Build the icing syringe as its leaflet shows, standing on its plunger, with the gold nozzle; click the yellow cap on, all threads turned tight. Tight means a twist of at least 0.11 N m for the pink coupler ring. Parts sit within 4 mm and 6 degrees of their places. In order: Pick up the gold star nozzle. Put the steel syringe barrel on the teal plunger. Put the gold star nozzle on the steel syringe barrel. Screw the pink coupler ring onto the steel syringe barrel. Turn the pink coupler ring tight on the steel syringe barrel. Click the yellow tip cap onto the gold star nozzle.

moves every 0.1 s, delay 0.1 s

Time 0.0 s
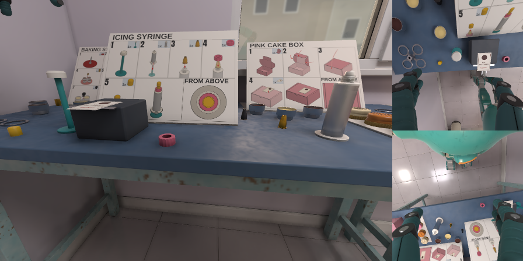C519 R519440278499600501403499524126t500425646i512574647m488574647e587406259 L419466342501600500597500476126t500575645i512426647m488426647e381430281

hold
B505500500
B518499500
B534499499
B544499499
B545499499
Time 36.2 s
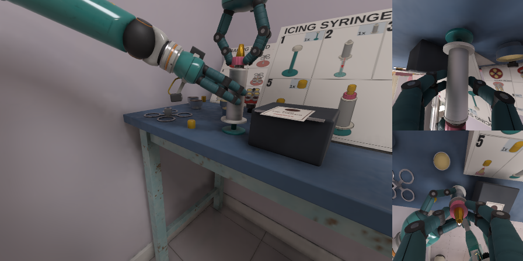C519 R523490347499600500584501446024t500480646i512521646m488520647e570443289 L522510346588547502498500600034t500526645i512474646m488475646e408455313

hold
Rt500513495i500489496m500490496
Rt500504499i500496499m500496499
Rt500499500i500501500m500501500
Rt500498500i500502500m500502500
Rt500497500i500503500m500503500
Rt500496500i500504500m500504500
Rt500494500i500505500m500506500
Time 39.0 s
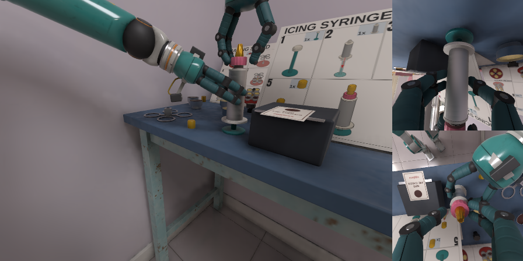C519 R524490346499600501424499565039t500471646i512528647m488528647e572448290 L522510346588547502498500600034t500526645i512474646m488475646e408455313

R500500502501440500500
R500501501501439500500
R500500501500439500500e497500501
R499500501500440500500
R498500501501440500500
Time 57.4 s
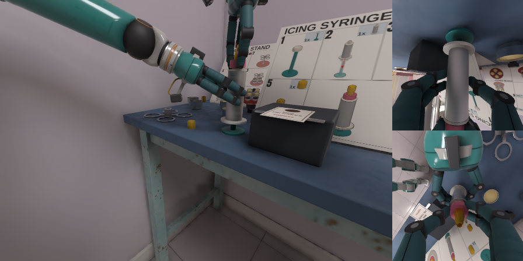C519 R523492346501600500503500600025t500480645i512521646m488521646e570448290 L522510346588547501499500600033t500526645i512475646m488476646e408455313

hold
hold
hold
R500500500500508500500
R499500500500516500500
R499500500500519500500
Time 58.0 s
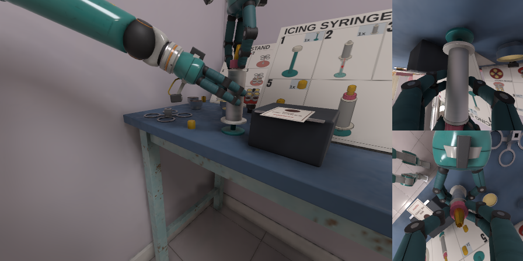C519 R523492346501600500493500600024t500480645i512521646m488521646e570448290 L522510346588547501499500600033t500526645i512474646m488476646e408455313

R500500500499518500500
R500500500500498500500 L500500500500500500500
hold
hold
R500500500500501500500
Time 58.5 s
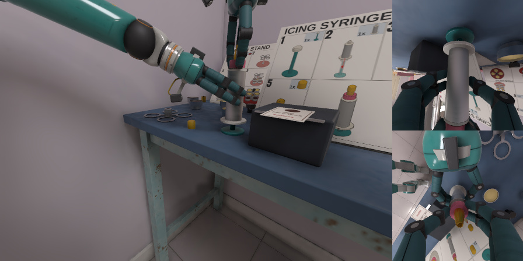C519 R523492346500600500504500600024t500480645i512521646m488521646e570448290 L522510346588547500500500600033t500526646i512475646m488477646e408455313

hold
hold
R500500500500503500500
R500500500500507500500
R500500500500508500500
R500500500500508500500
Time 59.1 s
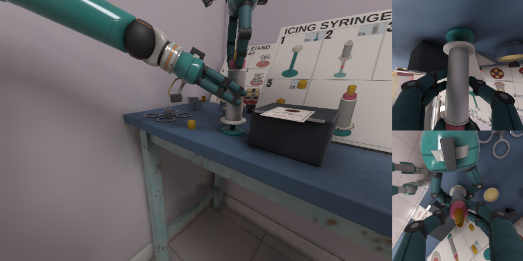C519 R523492346500600500509500600025t500480645i512521646m488521646e570448290 L522510346588547500500500600033t500526646i512475646m488477646e408455313

R500500500500506500500
R500500500500499500500 L500500500500500500500
hold
hold
hold
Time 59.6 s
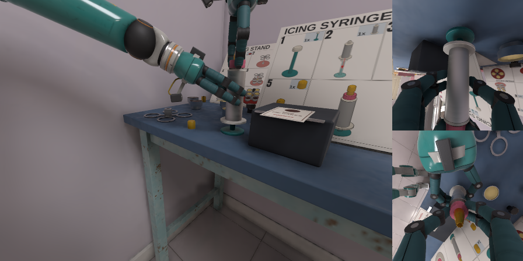C519 R523492346500600500513500599025t500480645i512521646m488521646e570449290 L522510345588548499501500600033t500526646i512475646m488477646e408455313

hold
Rt500514495i500489497m500489497 Lt500485495i500511498m500510497
Rt500505498i500496499m500496499 Lt500494498i500504499m500504499
Rt500499500i500501500m500501500 Lt500501500i500499500m500499500
Rt500498500i500502500m500502500 Lt500502500i500498500m500498500
Rt500497500i500503500m500503500 Lt500503500i500497500m500497500
Rt500497500i500504500m500504500 Lt500504500i500496500m500496500
Rt500491500i500509500m500508500 Lt500510499i500489500m500488500
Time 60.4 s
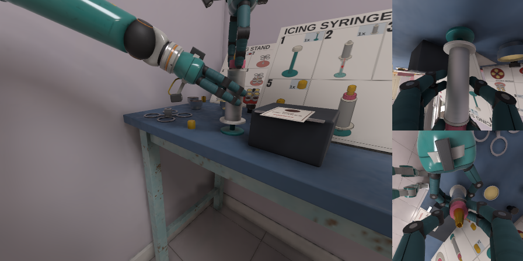C519 R523492346500600500513500599030t500477646i512524646m488524647e570449290 L522510346588547500500500600039t500529646i512472646m488475646e408455313

Ri500506500m500506500 Lt500510500i500490501m500488501
hold
hold
Lm500498500
R500495500 L497498500
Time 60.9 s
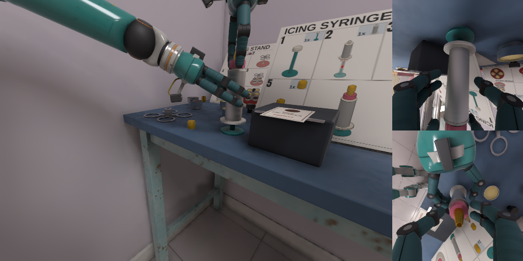C519 R523492346500600500514500599046t500468646i512531647m488531647e570449290 L522510346588547500500500600061t500540646i512462647m488462647e408455313

R500489500 L492496500
R500480499 L485491500500500501500
R502473497 L479487500500499504500
R507469489e507481494 L474482500499499509500e493484493
R512469479e519476489 L471480501498498515500e497455485
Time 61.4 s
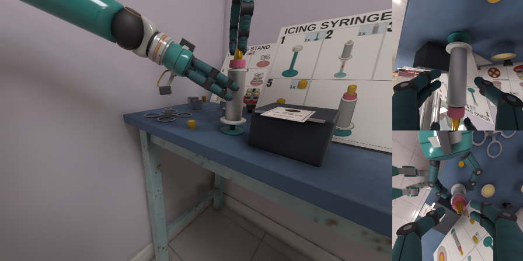C519 R523482345500600500513500599046t500468646i512531647m488531647e569445290 L514506345586551501499500600062t500540646i512462647m488461647e404451310

R519475467e534475483 L472485503498496522500e504463491
R526482457e545477477 L475489507498495528500e526438488
R530487450e550484473 L477502512497494532500e541443495
R531489447e549491471 L480509516497494535500e548460502
R531489447e545494469 L485519516498494535500e548485510
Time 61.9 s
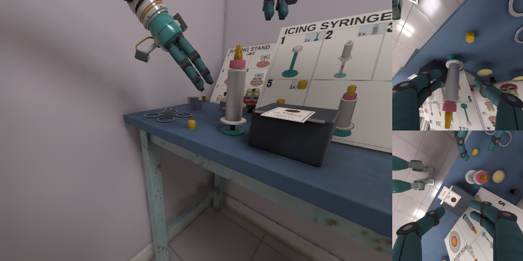C519 R535471324500600501513499599046t500468646i512531647m488531647e588433280 L501502349556583502491503600062t500540646i512462647m488461647e410428305

R530490447 L491527513498495533500e552499515
R527490452 L496526508498496529500e551504514
R524492460 L500524503498496524500e548506511
R517494472 L501519501499497518500
R510497483 L501513501499498511500
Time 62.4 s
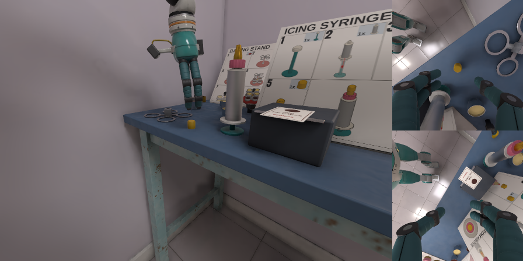C519 R549467299500600501513499599046t500468646i512531647m488531647e609430263 L496515353507600501482500598062t500540646i512462647m488461647e435426311

R504499492 L500507500500499505500
hold
hold
hold
L501505500t500497500i500503500m500503500
L501511501499500500500t500495500i500505500m500505500
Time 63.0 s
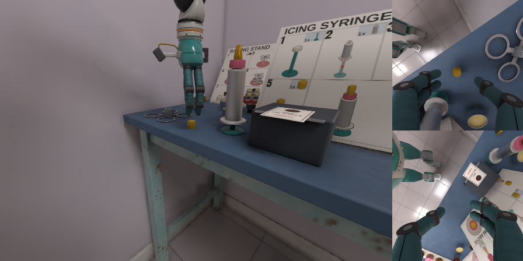C519 R551466296500600500514499599046t500468646i512531647m488531647e612430259 L496518353500600501481499598062t500540646i512462647m488461647e442427312

L501519501t500495500i500505500
L501524500499501501500t500495500i500505500m500505500
L500521500t500495500i500505500m500505500
L500513501t500495500i500505500m500506500
L501506500t500494500i500505500m500506500
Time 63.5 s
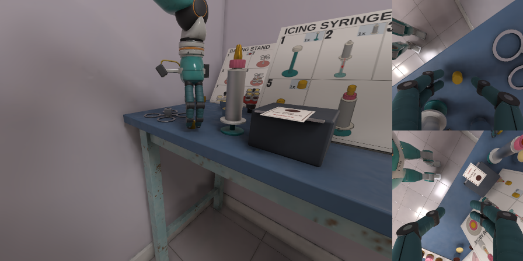C519 R551466296500600500513500599046t500468646i512531647m488531647e612430259 L496527353499600499482501598049t500533646i512468647m488467647e444433315

Lt500494500i500506500m500506500
L500500500t500494500i500506500m500506500
Lt500494500i500506500m500506500
Lt500494500i500506500m500506500
Lt500494500i500506500m500506500
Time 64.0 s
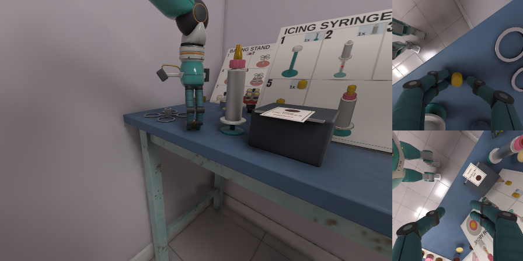C519 R551466296500600500513500599046t500468646i512531647m488531647e612430259 L497529353499600500482500598031t500525646i512476647m488476647e444434315

Lt500494500i500506500m500506500
Lt500494500i500506500m500506500
Lt500494500i500506500m500506500
Lt500494500i500506500m500506500
Lt500500499i500501499m500504499
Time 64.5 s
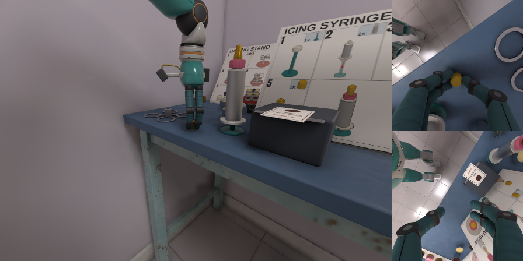C519 R551466296500600500513500599046t500468646i512531647m488531647e612430259 L497529353499600500482500598014t500516646i512484647m488485647e444434315

Lt500491496i500507497m500507497
Lt500483492i500513494m500512494
Lt500477489i500517493m500516493
Lt500481491i500515494m500513494
Lt500486494i500512496m500510496
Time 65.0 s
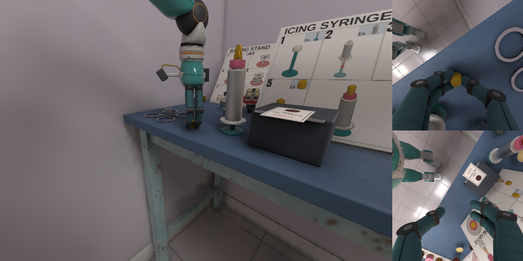C519 R551466296500600500513500599046t500468646i512531647m488531647e612430259 L497528353499600500482500598010t500514645i512486646m488488646e444434315

L500499500
L500494500i500512495
L500487500i500513495
L500475500
L500464500
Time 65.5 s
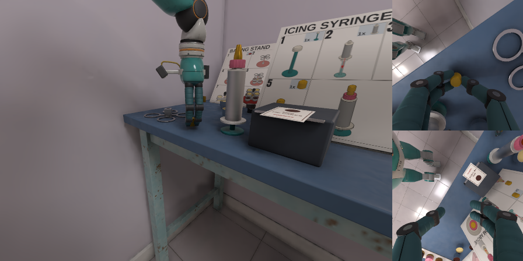C519 R551466296500600500513500599046t500468646i512531647m488531647e612430259 L497526353499600500482500598010t500513645i512486647m488487646e444432314

L500453500
L500447500
L501443500e492482490
L501443500e494485491
L501444500t500484492i500514494m500512495
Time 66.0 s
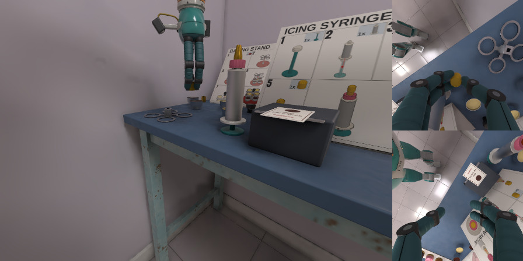C519 R551466296500600500514500599046t500468646i512531647m488531647e612430259 L497501353500600500482500598010t500513645i512486647m488487646e440422309

R500500500 L503446499t500482491i500516493m500514494
L512455497t500480490i500517492m500515493
L523465494
L535478491i500517493m500515494
L542488489
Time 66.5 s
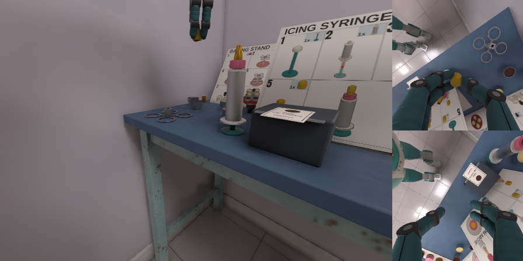C519 R551466296500600500513500599046t500468646i512531647m488531647e612430259 L502475352500600500482500598009t500513645i512486646m488488646e444416305

L543496488
L537499489
L526501492
L515500496
L506500499
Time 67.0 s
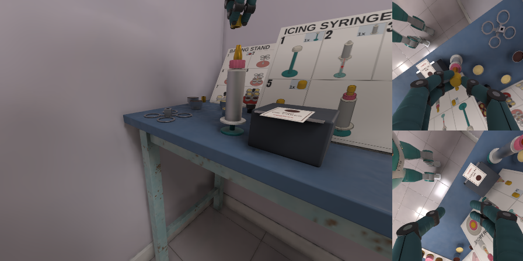C519 R551466296500600500513500599046t500468646i512531647m488531647e611430259 L521472346499600499482500598009t500513645i512486646m488488646e461417304

hold
hold
L499505500500500498500
L498511500e492499501
L496517500499500498500e491501503
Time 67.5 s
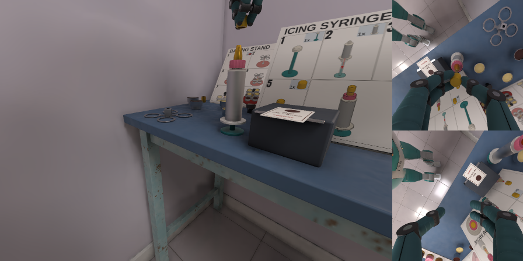C519 R551466296500600500513500599046t500468646i512531647m488531647e612430259 L523473346500600499482501598009t500513645i512486646m488488646e461418304

L497519500499500497500e490502504
L498515500
L499509500
hold
hold
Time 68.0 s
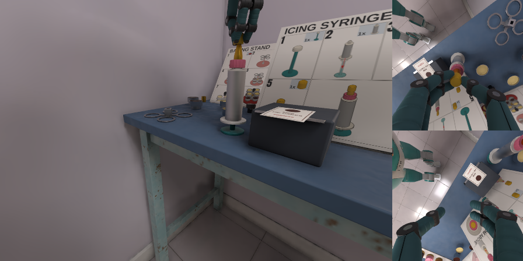C519 R551466296500600500513500599046t500468646i512531647m488531647e612430259 L522480346504600498482502598009t500513645i512486646m488488646e458418305

hold
L500502500
L500504500
L500505500
L500505500
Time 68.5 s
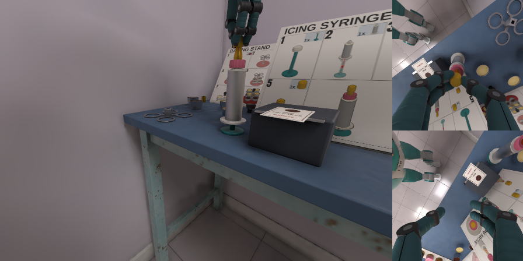C519 R551466296500600500513500599046t500468646i512531647m488531647e612430259 L522482346504600498482502598009t500513645i512486646m488488646e457419305

L500505500
L500505500
L500506500
L500506501
L499507501
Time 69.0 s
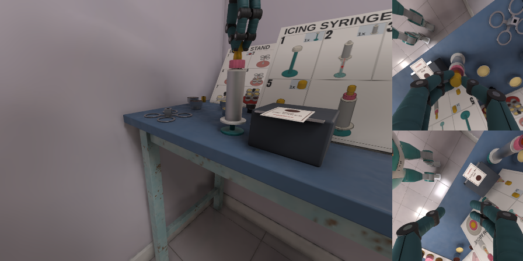C519 R551466296500600500513500599046t500468646i512531647m488531647e612430259 L522484346504600499482502598009t500513645i512486646m488488646e457419306

L499509500
L499509500
L500500501500500500500
L499500501
hold
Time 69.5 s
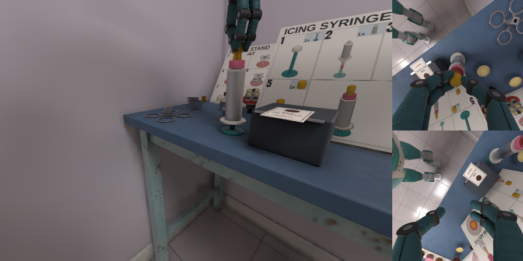C519 R551466296500600500513500599046t500468646i512531647m488531647e612430259 L522484346504600499482502598009t500513645i512486646m488488646e457419306

hold
L500501500500500501500
hold
Lt500485493i500514494m500512495
Lt500494498i500506498m500505498
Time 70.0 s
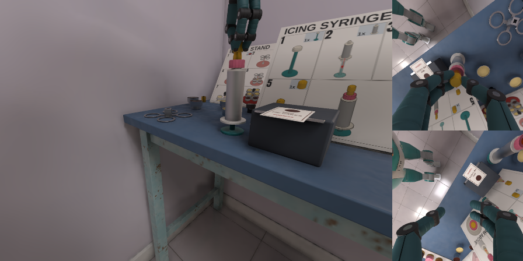C519 R551466296500600500513500599046t500468646i512531647m488531647e612430259 L522484346504600498482502598009t500513645i512486646m488488646e457419306

Lt500501500i500499500m500499500
Lt500502500i500498500m500498500
Lt500502500i500497500m500497500
Lt500503500i500496500m500496500
L500501500t500511500i500489500m500488500
Li500491500m500489500
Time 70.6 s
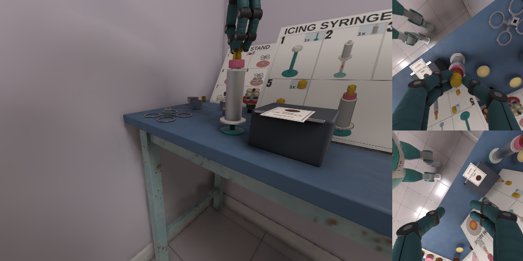C519 R551466296500600500513500599046t500468646i512531647m488531647e612430259 L522484346503600498482502598016t500517645i512482646m488484646e457420306

Li500494500m500493500
hold
hold
L500496500
L499491500
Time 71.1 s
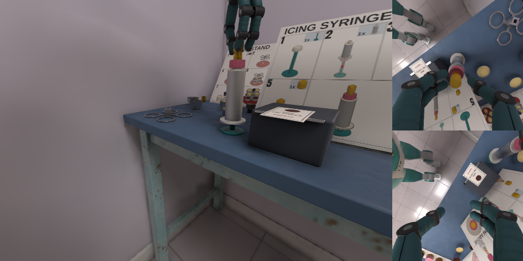C519 R551466296500600500513500599046t500468646i512531647m488531647e612430259 L522484346503600498482502598036t500527645i512474647m488474646e457419306

L496483497
L491476494
L484470490
L478466486
L476469484e472485492
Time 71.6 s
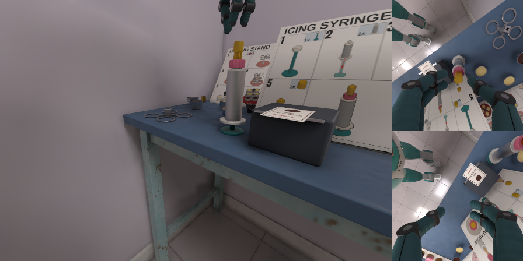C519 R551466296500600500513500599046t500468646i512531647m488531647e612430259 L516472343504600499482502598036t500527645i512474647m488474646e453415303

L476475484e472490494
L481483488e478495497
L489489493e487499499
L495495497
hold
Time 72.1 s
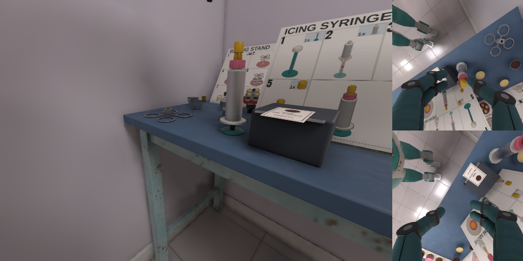C519 R551466296500600500513500599046t500468646i512531647m488531647e612430259 L507462337504600499482502598036t500527645i512474647m488474646e440410300

hold
L500500500
hold
hold
hold
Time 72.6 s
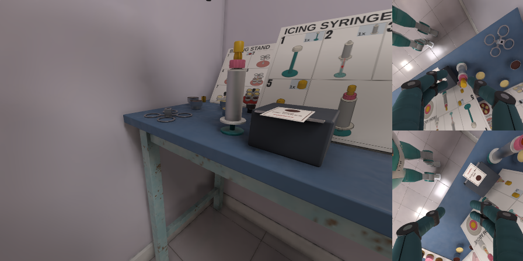C519 R551466296500600500513500599046t500468646i512531647m488531647e612430259 L507462337503600499482502598036t500527645i512474647m488474646e440410300

hold
hold
hold
hold
hold
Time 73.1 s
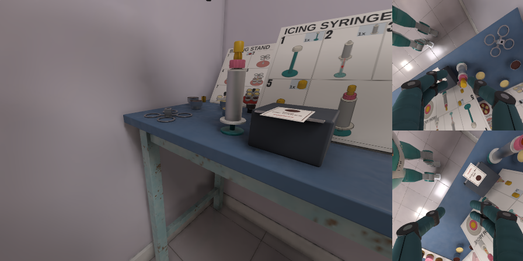C519 R551466296500600500513500599046t500468646i512531647m488531647e612430259 L507462337503600499482502598036t500527645i512474647m488474646e440410300

done
